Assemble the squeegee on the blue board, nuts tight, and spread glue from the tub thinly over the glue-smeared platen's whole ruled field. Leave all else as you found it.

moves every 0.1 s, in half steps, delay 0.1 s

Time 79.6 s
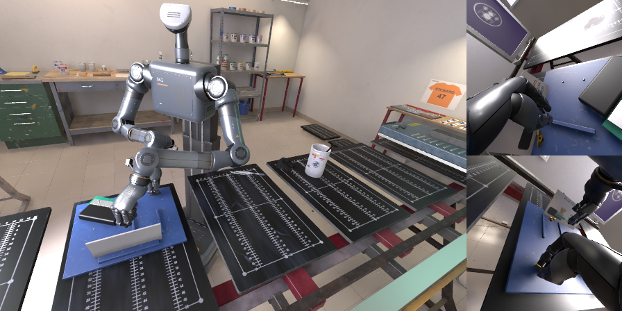C530 R434655435500600500504500400001t517537624i524555625m506555625r487540567e367620520 L428643381500600500542500591000t517464624i524447625m506448625r487460567e518611445

Rt501513495i499492497m500496497r500500498 Lt500494500i500501500
Rt502519492i499489495m500494495r500500497 Lt500496498i500503499m500502499
R500492500t502516494i499491496m500494496 Lt501488495i499507497m500506497r500499498
R500476500t502511496m500494497r500500497e493496489 Lt502483493i499510496m500508496r500500497
R500464500r500500497 Lt502486495i499507497m500506497r500500497
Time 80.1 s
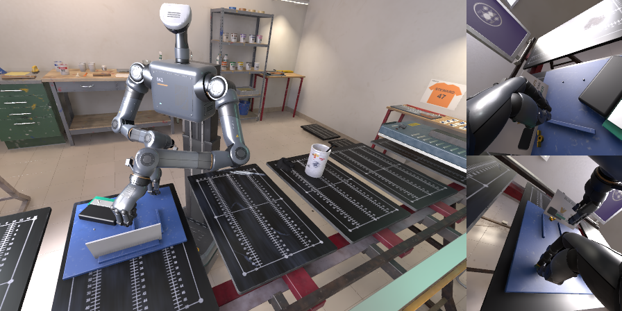C530 R434654435500600500504500400000t516541623i524554625m506554624r487540564e367620519 L428643381500600500542500591000t517459623i524449625m506451624r487460566e518611445

R500466500 Lt501495499i500503499m500501500r500500497
R502476500r500500497 Lt501498499i500502499m500499500r500500497
Lt500498499r500500497
R500496500 Lt500498499i500502499r500499498
Rm500495498r500501497
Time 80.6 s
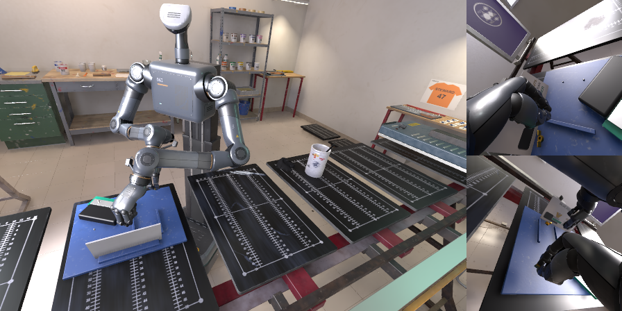C530 R434648435500600500504500400000t517541623i524554625m506553624r487540560e367619518 L428643381500600500542500591000t517459623i524448625m506450624r487460561e518611445

Lm500501500
R487498493500498500500 L495500505498504504500
R468496484 L487502512499510510500
R443492475500496500500r500502499 L476504519498518516500r500500501
R419490465500496500500 L467504526498524520500
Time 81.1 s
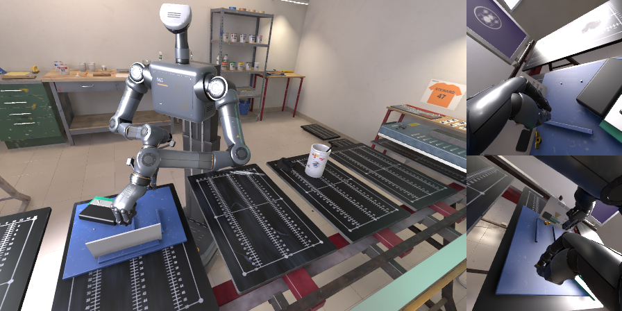C530 R430647432500600500505500400000t517541623i524554625m506553624r487541557e363618518 L426643382495600500547503588000t516459623i524448625m506450624r487459560e520612446

R406488459500496500500 L463504531499526522500e520500514
R402486455500496500500t502513496i499490497m500494497 L461504531497526525500
R402486455500494500500t503515494i499489496m500493496 L463506529497526525500
R402486455t503517493 L463506529499526524500
R404486457500496500500i499489495 L463504529499526524500t501497499i500503499
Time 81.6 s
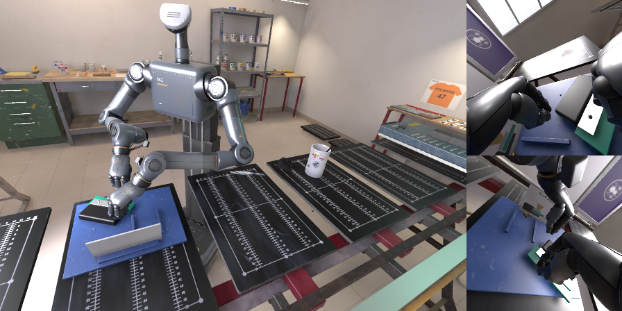C530 R404644420500600500510500401000t517541623i524553625m506553624r486543556e350609519 L415645390474597501565517574000t516460623i524448625m506450624r487459561e523612450

R408486459498496500500t503517493m500492496 L465506528499526524500
R430496468498496500500 L472512521498522520500
R460512483e484484498 L483520512498514514500
R483516492e492492499 L495526507
R496508497500500500500t502511496i499491497m500495498e500500498 L500524504
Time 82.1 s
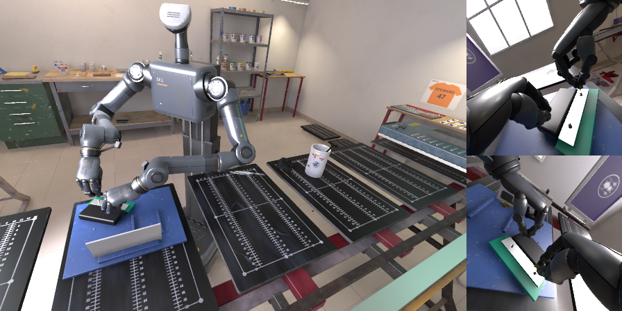C530 R386644412500600500513500401000t517541623i524553625m506553624r486543556e344603518 L407648396458591506574530560000t517460623i524448625m506450624r487459561e524612450

L500516502
hold
Lt502486495i499508497m500505497
R500502500 L500512500t503477490i499513495m500510495r500500499
Lt504473488i499515494m500512494r500500497
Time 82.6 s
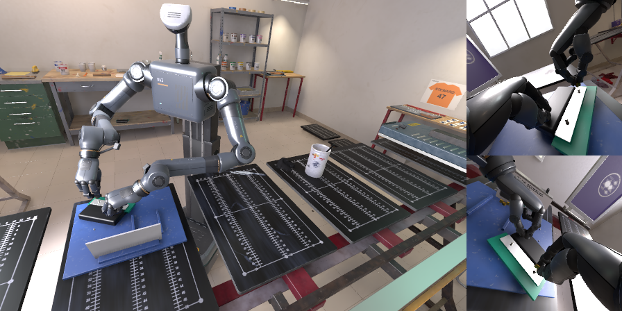C530 R386644412500600500513500401000t517540623i524553625m506553624r486543556e345603518 L406650396458590505574531560000t517458623i524449625m506451623r487459561e524613450

R500504498 Lt504475488i499515493
R503508496502498502500 L504512502r500499497
R503512496 Lm500510494
R502512498 L502514502r500499498
R500510500 L502516502
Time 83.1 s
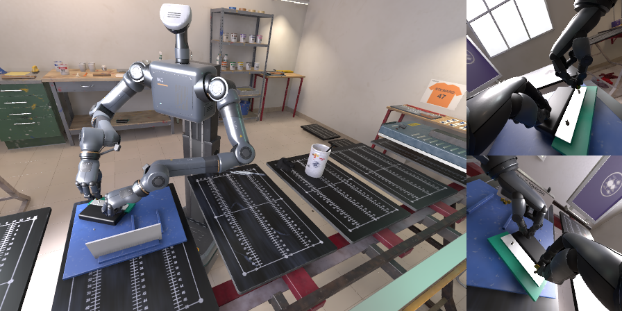C530 R386646412499600501514501401000t517540623i524553625m506553624r486543556e345604517 L406650396457590505574532560000t516456622i524449625m506452623r487458558e524613450

R500510500 Lt503481491i499512495m500508496r500499498
R500508498 Lt502488495i499508497m500504499r500499498
R500504498 Lt501496498i500504499m500501501r500499498
Lt500502500i500501500m500498502
Lr500501502
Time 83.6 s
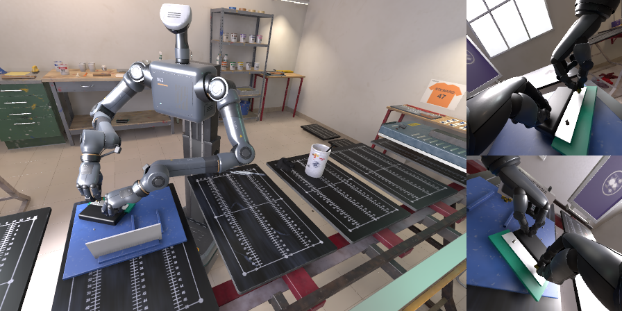C530 R386648412499600501514501401000t517540623i524553625m506553624r486543556e346604517 L406650396457590505574532560000t516457622i524448625m506451623r486457555e524613451

Lr500501504
Lt501489495i499507497m500503499r500502505
Lt503479490i499512494m500508496r500501503
R498502496 Lt504475488i499514493m500510495r500500499
Lm500510495r500499498
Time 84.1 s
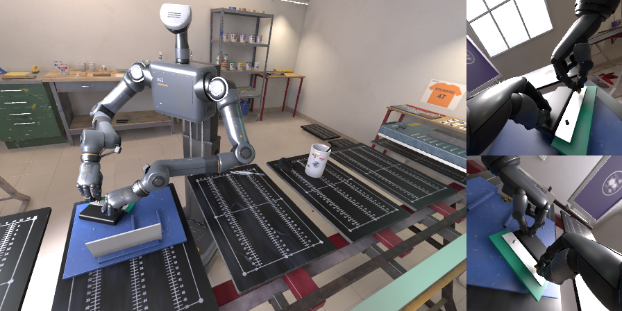C530 R386648412499600501514501401000t517540623i524553625m506553624r486543556e346604517 L406650396457590505574532560000t516456621i524448625m506451622r487458559e524613451

Li499514494
Lt504478490r500499499
Li499515493m500511495
hold
R500502498 Lt503482491i499513494m500508496r500499498
R500504498t502508497i499493497m500497498 Lt502490495i499508497m500505499
Rt501502499i500498499m500499499 Lt501498499i500504499m500501501r500499498
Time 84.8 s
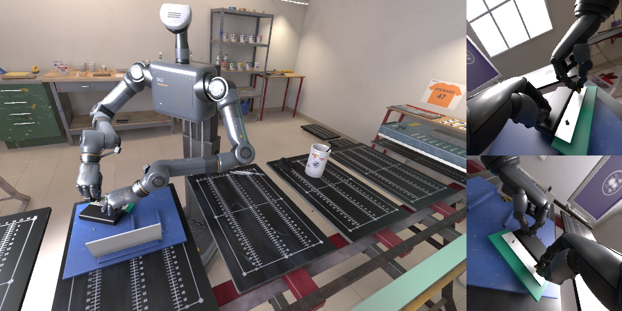C530 R386648411499600501514501401000t517540623i524553625m506553624r486543556e346604517 L406650396457590505574532560000t516455621i524447625m506451622r486456556e524613450

Rt500499500i500501500m500501500 Lt500503500i500501500m500498502r500500499
Rt500499500i500502500m500501500 Lt500503500r500501502
Rt500498500i500502500m500502500 Lr500502504
Rt500498500i500503500m500503500 Lm500498502
Rt500493500i501508500m500506500r500499502 Lr500501503
